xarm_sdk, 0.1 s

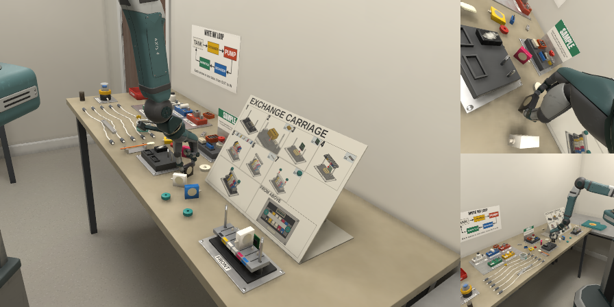R 488 -312 35, -5 -11 -99, 88 -47 0, 22, tips 16 19 124, 15 70 125, 7 44 70. Base. Camera -479 -528 541, 90 8 -42, 12 -99 7
arm.set_servo_cartesian([488.2, -311.9, 34.9, 179.8, 6.9, 62.1])
arm.set_gripper_position(199)
arm.move_thumb(15.7, 19.5, 124.3)
arm.move_index(15.2, 70.1, 125.3)
arm.move_middle(6.6, 43.8, 69.6)
base.move(0.0, 0.0, 0.0)

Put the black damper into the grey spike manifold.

arm.set_servo_cartesian([487.8, -311.2, 32.1, 179.9, 13.7, 71.2])
arm.set_gripper_position(70)
arm.move_thumb(16.2, 26.8, 123.3)
arm.move_index(15.6, 63.7, 124.1)
arm.move_middle(6.6, 43.7, 67.1)
base.move(0.4, 0.0, 0.0)
